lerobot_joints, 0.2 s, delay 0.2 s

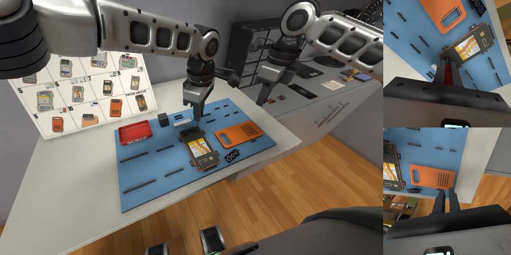R joints 81 67 -67 108 91 -105 9, 407 -328 140, 0 0 -100, 50 -86 0, 11. L joints 112 -15 -117 63 125 -73 118, 433 -128 100, 0 0 -100, -76 65 0, 12. Torso joints 383. Base. Head -15 47. Camera 117 -20 406, 65 -17 -74, -26 -97 0
{"right_j1.pos": 81.2, "right_j2.pos": 67.5, "right_j3.pos": -67.3, "right_j4.pos": 107.7, "right_j5.pos": 91.2, "right_j6.pos": -105.0, "right_j7.pos": 9.4, "right_grip.pos": 10, "left_j1.pos": 111.7, "left_j2.pos": -15.4, "left_j3.pos": -116.8, "left_j4.pos": 63.4, "left_j5.pos": 125.1, "left_j6.pos": -72.8, "left_j7.pos": 117.6, "left_grip.pos": 11, "t1.pos": 383.5, "forward.pos": 0.0, "left.pos": 0.0, "turn_left.pos": 0.0, "pan.pos": -14.9, "tilt.pos": 47.5}

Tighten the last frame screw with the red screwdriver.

{"right_j1.pos": 81.2, "right_j2.pos": 67.5, "right_j3.pos": -67.3, "right_j4.pos": 107.7, "right_j5.pos": 91.2, "right_j6.pos": -105.0, "right_j7.pos": 9.4, "right_grip.pos": 10, "left_j1.pos": 107.7, "left_j2.pos": -17.6, "left_j3.pos": -116.5, "left_j4.pos": 55.7, "left_j5.pos": 123.0, "left_j6.pos": -75.0, "left_j7.pos": 146.2, "left_grip.pos": 0, "t1.pos": 383.2, "forward.pos": -0.1, "left.pos": -0.1, "turn_left.pos": 0.0, "pan.pos": -15.0, "tilt.pos": 47.4}
